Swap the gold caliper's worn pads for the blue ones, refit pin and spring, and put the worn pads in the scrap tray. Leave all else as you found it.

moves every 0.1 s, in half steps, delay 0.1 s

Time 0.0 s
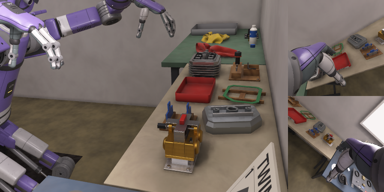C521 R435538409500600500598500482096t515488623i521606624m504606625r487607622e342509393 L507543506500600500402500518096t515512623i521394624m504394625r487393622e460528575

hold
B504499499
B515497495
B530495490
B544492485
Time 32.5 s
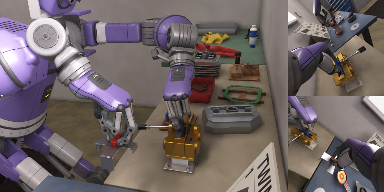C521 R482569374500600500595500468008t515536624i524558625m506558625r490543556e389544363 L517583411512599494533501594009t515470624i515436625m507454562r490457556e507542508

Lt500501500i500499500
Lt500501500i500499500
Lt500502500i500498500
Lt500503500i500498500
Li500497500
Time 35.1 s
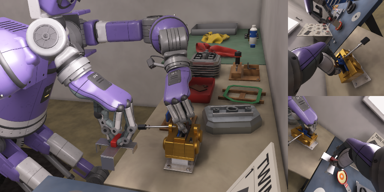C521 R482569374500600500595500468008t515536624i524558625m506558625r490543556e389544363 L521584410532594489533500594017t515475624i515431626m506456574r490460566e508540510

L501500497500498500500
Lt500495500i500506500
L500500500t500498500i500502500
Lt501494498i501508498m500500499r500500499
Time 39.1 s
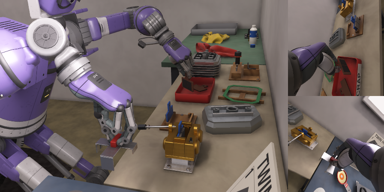C521 R482569374500600500595500468008t515536624i523558625m506558625r490543556e389544363 L534583504538590519455500589009t515470624i515437625m506455563r490457556e487537589

Rm500494498 L507542506
L518524511
L529514515
L532512516
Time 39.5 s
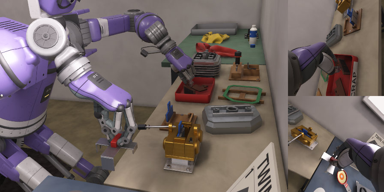C521 R482569374500600500595500468008t515536624i523558625m506559626r490543556e389544363 L538591506538591519455500589009t514470624i515437625m506455563r490457556e486540589

L533516518
L534522517
L529528515
L524532513t503486496i502514496m500500499
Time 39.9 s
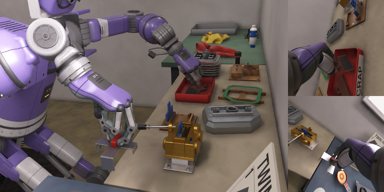C521 R482569374500600500595500468008t515536624i523558625m506559626r490543556e389544363 L545595509537591519454500589009t514470624i515437625m506455563r490457556e486542589

L520530510t501495499i501505499m500500499
L517526508t499500500i500499500m500500501e505500496
L509518505t499501500i500499500m500500501
Lt499502500i500498500
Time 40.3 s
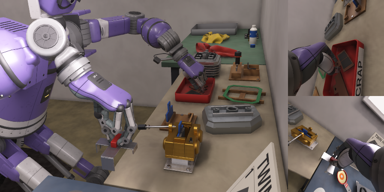C521 R482570374500600500595500468008t515536624i523558625m506559626r490543556e389544363 L548600511537591519455500589012t514472624i515435626m506455563r490457556e487543589

Lt500502500i500498500
L500498500t500503500i500496500m500500502r500501502
Lt501503500m500502504r500501505
Lt501502500m500501503r500501505
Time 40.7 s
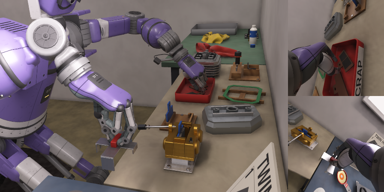C521 R482569374500600500595500468008t515536624i523558625m506559626r490543556e389544363 L548600511537591519455500589016t514474624i515432626m506455565r490458558e487543589

L500498500m500502505r500501506
L500482500t501500500m500502504r500501505
L500462500m500502504
L499434498m500500502
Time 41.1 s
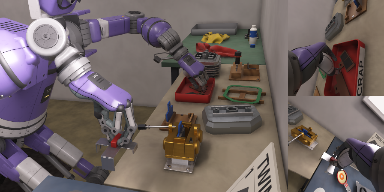C521 R482569374500600500595500468008t515536624i523558625m506559626r490543556e389544363 L548597511537591519455500589016t515475624i515431626m506458570r490460565e486542589

L497416495500502500500m500499502
L488410484501508502500
L478420466501514502500
L463442444501524502500m500499502e519474480
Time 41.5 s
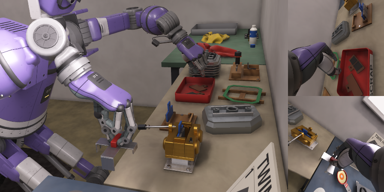C521 R482569374500600500595500468008t515536624i523558625m506559626r490543556e389544363 L546580508538591518458500591016t515476624i515431626m507458572r490460566e486538589

L453464427501532502500e522476472
L445486420501536502500e527482468
L444498418499536503500
L443500416499536503500
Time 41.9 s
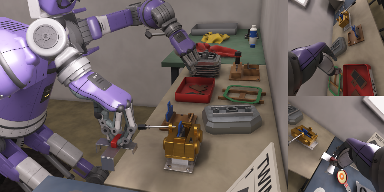C521 R482570374500600500595500468008t515536624i523558625m506559626r490543556e389543363 L536574493540591509480499598017t515476624i515431626m507457574r490460566e491533584

L443498416499536503500
L443500416500538504500
L445500415500538504500e535490442
L446502417499536503500e533490438
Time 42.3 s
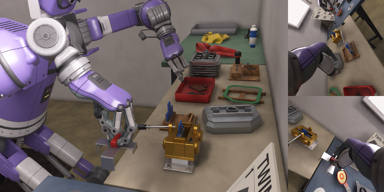C521 R482569374500600500595500468008t515536624i523558625m506559626r490543556e389544363 L523574472538592497510499599017t515476624i515431626m507457574r490460566e500531571

Rm499493497 L449508424499534503500e529496438
L457526436499528503500
L471542456498520501500
L484546474498512501500
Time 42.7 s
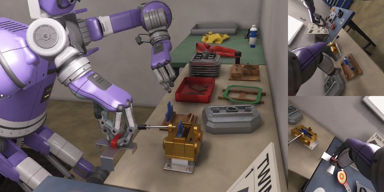C521 R482570374500600500595500468008t515536624i523558625m505558626r490543556e389544363 L514579458536593489530499595017t515475624i515431626m507457574r490460566e505533560

L493536490
L499520498
L500508500
hold
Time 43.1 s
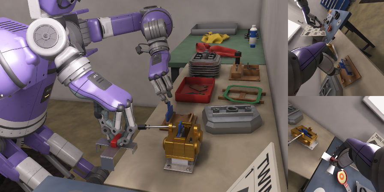C521 R482569374500600500595500468008t515536624i523558625m505558626r490543556e389544363 L513584457535593488532500595017t515476624i515431626m507457574r490460566e506535559

hold
L500510500
L501522502t500498500i500504500
L501528502t500496500i500506500
L500524500499500498500t500496500
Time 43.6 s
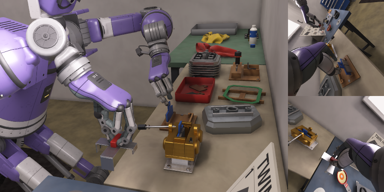C521 R482569374500600500595500468008t515536624i523558625m505558626r490543556e389544363 L513587457535593488532500595015t515475624i515433626m507457574r490460566e506538559

L500514500t500496500i500506499
Lt500499500i500501499
Lt501494499i501508498m500500499
Lt501487497i502515496m500500497r500500497
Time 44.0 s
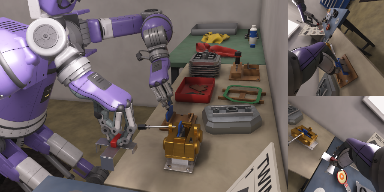C521 R482569374500600500595500468008t515536624i523558625m505558626r490543556e389544363 L513589457536592488532500595011t515472624i515436626m507457574r490460566e506539559

Lt502482495i503520494
Lm500500497r500500497
L500498500t501482494i503520493m500500497r500500497
L500484500m500500497e499482498
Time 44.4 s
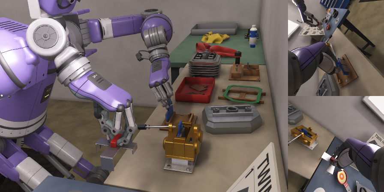C521 R482569374500600500595500468008t515536624i523558625m505558626r490543556e389544363 L513589457536592488532500595009t515471624i515438626m507457571r490460563e506539559

L500462500i503519493m500500497r500500497
L500432496m500500497r500499497
L502412486
L505408463t502481494m500500497r500499498
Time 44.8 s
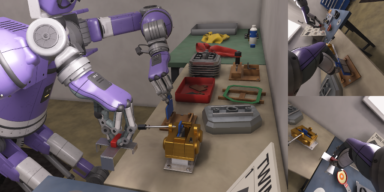C521 R482569374500600500595500468008t515536624i523558625m505558626r490543556e389544363 L513582457536592488532500595009t515471624i515438625m507457567r490459559e506534559

L510420440501500502500
L513444414m500499497r500499498e514464412
L517472399501500502500e512474397
L518492392501500502500
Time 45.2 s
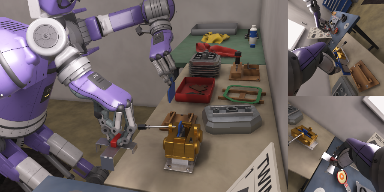C521 R482569374500600500595500468008t515536624i523558625m505558626r490543556e389543363 L515565445535593488532500595009t515471624i515438625m507456564r490458557e508526546

L517498390501500502500
L516500393499500503500
L515502400e489506399
L512514422498500501500e488510422
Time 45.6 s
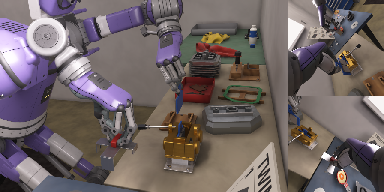C521 R482569374500600500595500468008t515536624i523558625m505558626r490543556e389544363 L518564422533594490532499595009t515471624i515438625m507456563r490458556e509525523

L509526447e491514447
L507534472
L503532492
L500520500
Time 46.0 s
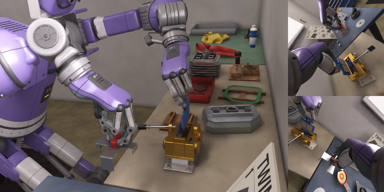C521 R482570374500600500595500468008t515536624i523558625m505558626r490543556e389544363 L520570410532594489532500595009t515471624i515438625m507456563r490458556e507529510

Rt500512496
hold
hold
L500502500
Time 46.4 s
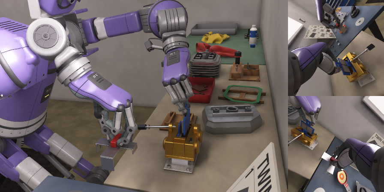C521 R482569374500600500595500468008t515536624i523558625m505558626r490543556e389544363 L520572410532594489532500595009t515471624i515438625m507456563r490458556e507529510

L500506500498500501500
L497510499
L498510501
L500510500
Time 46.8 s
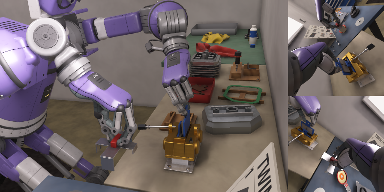C521 R482569374500600500595500468008t515536624i523558625m505558626r490543556e389544363 L520573410532594488532501595009t515471624i515438625m507456563r490458556e507531511

L501514502
L500512500
L500510500
L500510500
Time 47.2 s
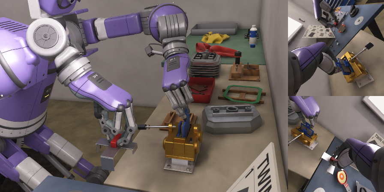C521 R482570374500600500595500468008t515536624i523558625m505558626r490543556e389544363 L520575410532594488532501595009t515471624i515438625m507456563r490458556e508532511

L500510500
L500510500
L502510499
L502510499
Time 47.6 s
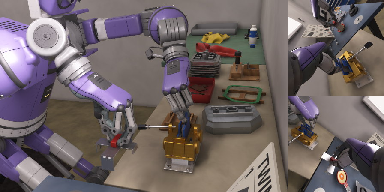C521 R482569374500600500595500468008t515536624i523558625m505558626r490543556e389544363 L520578410532594488532501595009t515471624i515438625m507456563r490458556e508533511

L500510500
L500510500
L500512500
L500512500
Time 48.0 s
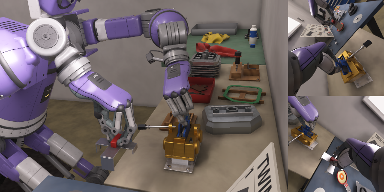C521 R482569374500600500595500468008t515536624i523558625m505558626r490543556e389544363 L520580409532594488532501595009t515471624i515438625m507456563r490458556e508535511

L500510500
L501510502
L501512502
L500510500t501491497i502510497
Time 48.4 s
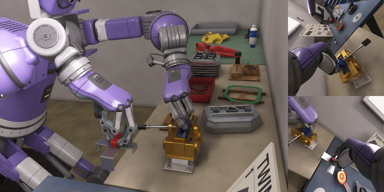C521 R482569374500600500595500468008t515536624i523558625m505558626r490543556e389544363 L520583410532594488532501595009t515471624i515438625m507456563r490458556e508536511

Lt500501500i500501500
Li500499500
Lt500501500i500498500
Lt500501500i500498500
Lt500502500i500498500
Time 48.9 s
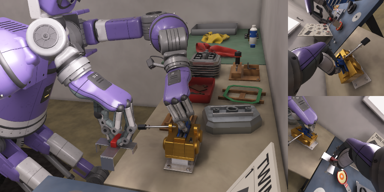C521 R482569374500600500595500468008t515536624i523558625m505558626r490543556e389544363 L521584410532594488532501595013t515473624i515435626m507456563r490458556e508537511

Lt500504500i500497500
Lt500503500i500496500m500500502r500501502
Lt500501500m500501506r500501505
Lm500502507r500501505
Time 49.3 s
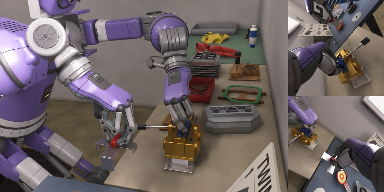C521 R482569374500600500595500468008t515536624i523558625m505558626r490543556e389544363 L520584410532594488532501595018t515476624i515432626m507456564r490458557e508537511

Lm499501507r500501506
Lm499500505r500501505
Lr500501504
hold
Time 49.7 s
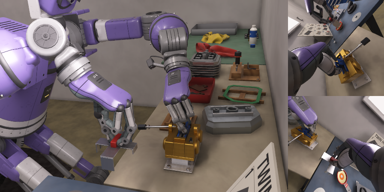C521 R482569374500600500595500468008t515536624i523558625m505558626r490543556e389544363 L520584410532594488532501595017t515476624i515430626m506457573r490460565e508537511

Lm500499502r500500501
L500490500
L500470500e498480501
L491460504499500498500t500496500i500504499e499470507
L476460509497500495500t500496499i500507498m500500499e500468515
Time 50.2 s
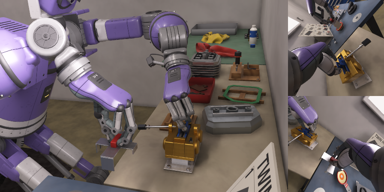C521 R482570374500600500595500468008t515536624i523558625m505558626r490543556e389544363 L521581410532594488532501595018t515476624i515430626m506456574r490460566e508535511

L451472518496500486500t500499500i500503500m500501500e501460526
L422488527493500479500t500498500i500502500m500501500
L403504534492500477500t501492498i501507498m500500498r500500498
L398512536493500475500t500501500i499500500m500499500r500500501
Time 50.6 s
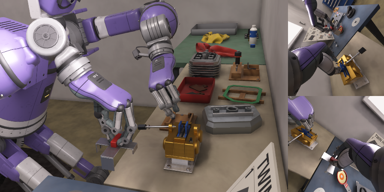C521 R482569374500600500595500468008t515536624i523558625m505558626r490543556e389544363 L511575413541590485532501595012t515473624i515434625m506457574r490460566e508527516

L414524529494500478500t500496499i500505499m500499500r499500500
L438542518495500485500t499503501i499496501m500500502r500500501
L465554510t500497500i500503500m500500501
L486550504499500498500t500502501i500497501
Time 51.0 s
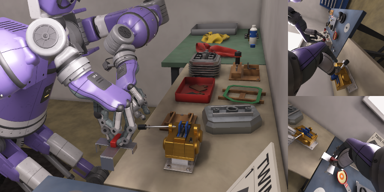C521 R481569374500600500595500468008t515536624i523558625m505558626r490543556e389544363 L494580419554582481532501595007t515469623i515438624m506456574r490460566e508527517

L496534502
hold
hold
hold
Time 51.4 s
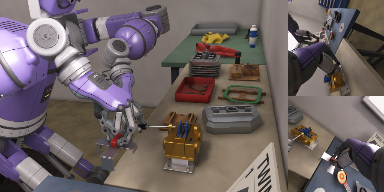C521 R482569374500600500595500468008t515536624i523558625m505558626r490543556e389544363 L492587420555581481532501595010t515471624i516436625m506456574r490460566e509532516

hold
L502502499t500497500i500502500
Lt500495500i500504500e499496498
Li500504500
L500500500t500496500i500505500
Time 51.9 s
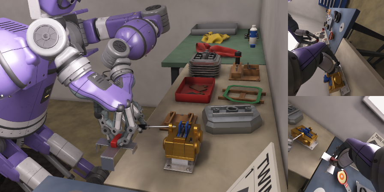C521 R482570374500600500595500468008t515536624i523558625m505558626r490543556e389544363 L492588419555581481532501595005t515467624i516439625m506456574r490460566e509532516

Lt500496500i500505500
L500502500499498498500t500501500i500502500
Lt501487496i502513495m500500499r500500499
L500500500500500500500t503473488i505526487m500500497r500500497
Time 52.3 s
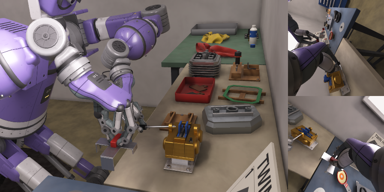C521 R482569374500600500595500468008t515536624i523558625m505558626r490543556e389544363 L492588419556581481532501595004t515467625i516441626m506456574r490460566e509532516

L501496502t505462481i507534480
L499492503m500500497r500500497
L498490501m500500497r500500497
L500490500t505464481i507534480m500500497
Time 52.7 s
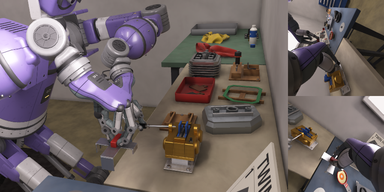C521 R482569374500600500595500468008t515536624i523558625m505558626r490543556e389544363 L492587420556581481532501595000t515465624i516443625m506456570r490460562e509531516

L504492498m500500497r500500497
L510494498
L520496495m500500497r500499497
L532498492
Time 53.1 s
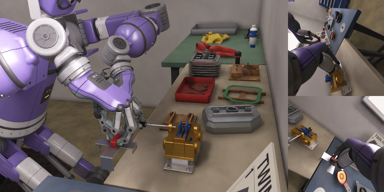C521 R481569374500600500595500468008t515536624i523558625m505558626r490543556e389544363 L492586419555581480532501595000t516464624i516443625m506456568r490460559e509531516

L540498490
L540500490m500500497r500499499
L531500495
L521500497
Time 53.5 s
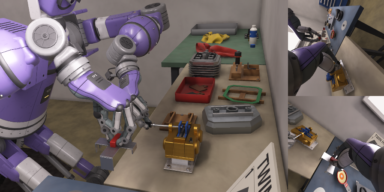C521 R481569374500600500595500468008t515536624i523558625m505558626r490543556e389544363 L497585418555581480533501595000t517464624i516443625m507456564r490458557e509531517

Lm500499499r499499499
Rt499512496i499493497m500493496
hold
L518500496
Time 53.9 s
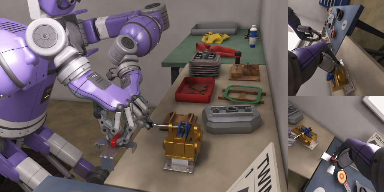C521 R481569374500600500595500468007t514536624i523558625m506558625r490543556e389544363 L497585418555581480533501595001t517464624i516443625m507455563r489457556e509531517

L522502494
L525502493
L526502494e499490503
L525500497e499490503
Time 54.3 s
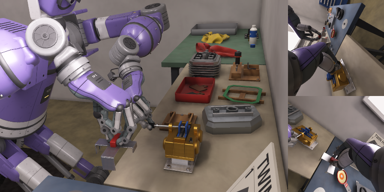C521 R481569374500600500595500468007t514536624i523557625m506558625r490543556e389544363 L499586417555581480533501595001t517464624i516443625m507455563r489457556e509530516

L524500495e499500498
L527502496t501465481
L527500496
L525502497
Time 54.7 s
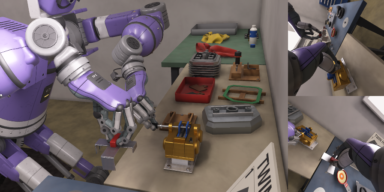C521 R481569374500600500595500468007t514536624i523557625m506558625r490543556e389544363 L501585416555581480533501594001t517464624i516443625m507455563r489457556e509530517

L527502496
Rt501513496i499495498m500493497 L527500496
L527500496
L527502496
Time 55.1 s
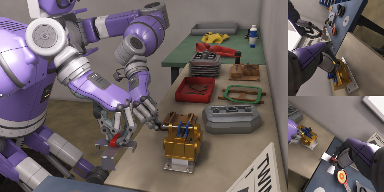C521 R481569374500600500595500468008t514536624i523558625m506558625r490543556e389544363 L503585415555581480533501594001t517464624i516443625m507455563r489457556e509530516

L527502496
L527502496
L501502502
hold
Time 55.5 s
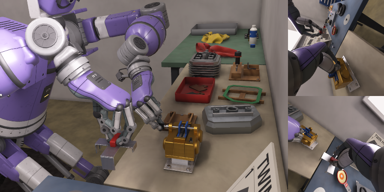C521 R481569374500600500595500468008t514536624i523558625m506558625r490543556e389544363 L504585415555581480532501595001t516465623i516443625m507455563r489457556e509530516

L496502502500500500500
hold
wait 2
L501500502
L504500500
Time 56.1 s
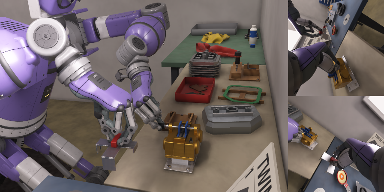C521 R482569374500600500595500468008t514536624i523558625m506558625r490543556e389543363 L504585415555581480532501595001t515465623i516443625m507455563r489457556e509530517

L508500498
L511500499
Rt502513495 L514500498
L518502496501498497500
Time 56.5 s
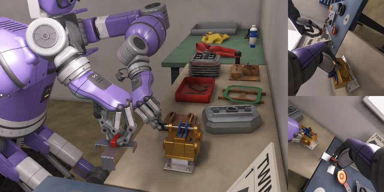C521 R481569374500600500595500468008t514536624i523558625m506558625r490543556e389544363 L504585415555581480533501595001t515464623i516443625m507455563r489457556e509530517

L520502495
L524502495
L526502494
L527502496
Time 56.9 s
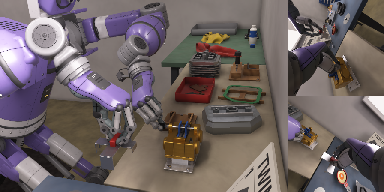C521 R481569374500600500595500468008t515536624i523558625m506558625r490543556e389543363 L505585415555581481533500595001t517465623i516443625m507455563r489457556e509530516

L503502501500500500500t503464482
hold
hold
L504502500499498498500
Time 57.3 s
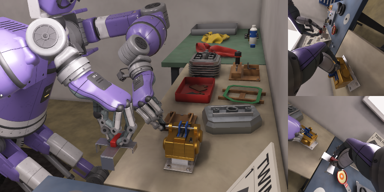C521 R482569374500600500595500468008t515536624i523558625m506558625r490543556e389544363 L505585415554582481533501594001t516465624i516443625m507455563r489457556e509530517

hold
L504502500
L502500499500500500500
hold
hold
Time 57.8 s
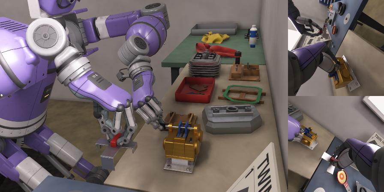C521 R482569374500600500595500468008t515536624i523558625m506558625r490543556e389544363 L505585415555581481532501595001t516465624i516443625m507455563r489457556e509531517

hold
L500500500
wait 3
Lt504469485i506530484
L503500501t501486495i502513495
L503502501499500498500t500501500i500499500
L504502500i500499500
Lt500502500i500499500
Lt500502500i500499500
